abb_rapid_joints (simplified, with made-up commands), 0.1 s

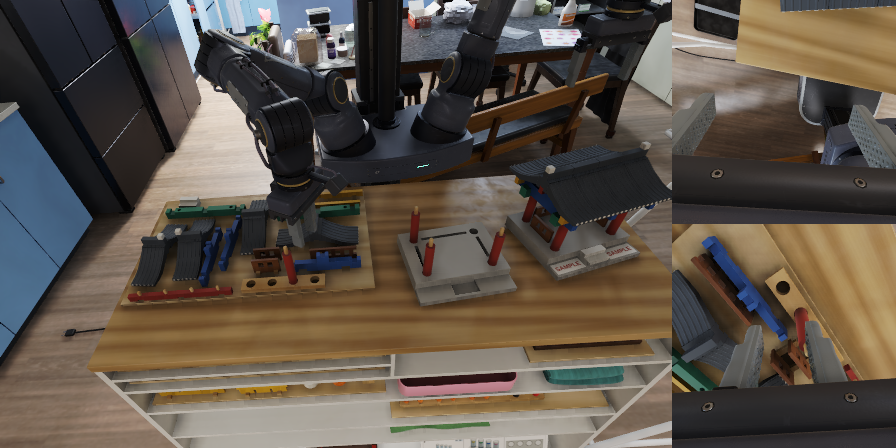R joints 35 44 56 73 -55 88 -33, 546 -299 159, 0 0 -100, 81 -59 0, 34. L joints 1 -5 -10 94 -20 87 -10, 340 371 287, 0 0 -100, 0 -100 0, 110. Torso joints 540. Base. Camera 1066 -274 650, -73 5 -68, 14 99 -8
T_ROB_R: MoveAbsJ [34.6,43.8,56.4,73.1,-54.9,87.7,-32.7], v10, fine, tool0;
T_ROB_R: g_MoveTo 33.9;
T_ROB_L: MoveAbsJ [0.9,-4.9,-9.8,94.2,-20.4,87.0,-10.2], v10, fine, tool0;
T_ROB_L: g_MoveTo 110.0;
Set_torso [539.8];
Set_base [0.0,0.0,0.0];

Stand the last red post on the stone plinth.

T_ROB_R: MoveAbsJ [37.7,43.1,56.3,72.0,-54.8,87.7,-36.8], v300, fine, tool0;
T_ROB_L: MoveAbsJ [0.9,-4.9,-9.7,94.1,-20.5,87.1,-10.2], v10, fine, tool0;
Set_base [0.0,-0.1,0.0];
